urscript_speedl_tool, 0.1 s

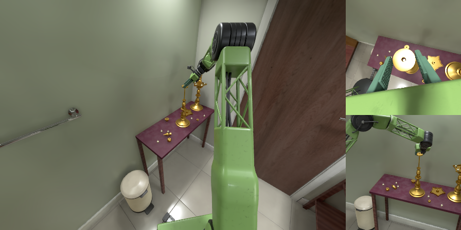R 100 396 984, -64 75 14, 22 0 98, 55. Base. Head -9 35. Camera 1504, 0 58 81, 100 0 0

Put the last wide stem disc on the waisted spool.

speedl(in_tool([-0.013, 0.001, 0.017, 0.00, 0.00, 0.00]), a=5)
rq_move(143)
set_base([0.000, 0.000, 0.00])
set_head([0.00, 0.00])
